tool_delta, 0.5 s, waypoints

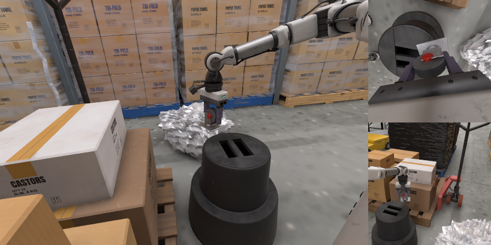R 101 289 637, -1 100 1, -53 -1 85, 63. Camera 798, -2 43 90, 100 6 0

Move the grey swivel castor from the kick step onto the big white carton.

R607503397501500500487
